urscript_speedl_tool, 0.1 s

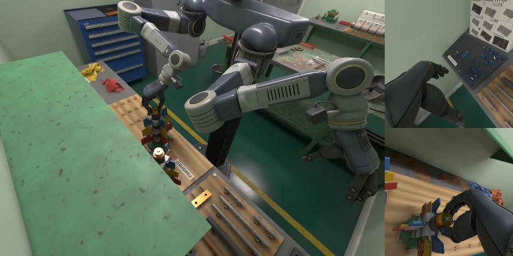R -130 532 597, -1 100 0, -96 -1 -27, 23, tips 14 26 124, 24 64 125, 7 65 126, -10 43 56, -22 42 51. L 353 368 200, 0 100 0, -52 0 86, 96, tips 15 12 123, 21 -106 124, 4 -106 125, -13 -107 122, -28 -104 102. Base. Camera 791, 5 74 68, 100 -7 0

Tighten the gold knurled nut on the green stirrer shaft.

speedl(in_tool([0.000, 0.000, 0.000, 0.03, 0.00, -0.04]), a=5) # right
rq_move(231) # right
set_thumb([-0.026, -0.120, 0.035]) # right
set_index([0.010, 0.060, 0.015]) # right
set_middle([0.004, 0.075, 0.030]) # right
set_ring([0.000, 0.000, 0.000]) # right
set_little([0.000, 0.000, 0.000]) # right
speedl(in_tool([0.000, 0.000, 0.000, 0.00, 0.00, 0.00]), a=5) # left
rq_move(0) # left
set_thumb([0.000, 0.000, 0.000]) # left
set_index([0.000, 0.000, 0.000]) # left
set_middle([0.000, 0.000, 0.000]) # left
set_ring([0.000, 0.000, 0.000]) # left
set_little([0.000, 0.000, 0.000]) # left
set_base([0.000, 0.000, 0.00])
